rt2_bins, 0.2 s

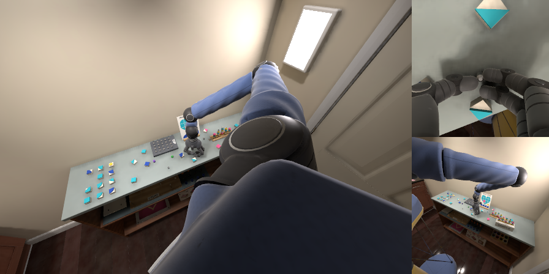R 483 -548 5, -1 -1 -100, -90 -44 1, 3, tips 0 -15 158, 15 13 161, -15 9 159. Base. Head -58 48. Camera 96 -78 879, 35 -57 -75, -85 -52 0

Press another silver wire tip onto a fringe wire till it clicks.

0 128 127 131 128 128 127 255 128 128 128 128 128 128 128 127 128 128 128 128 128 128
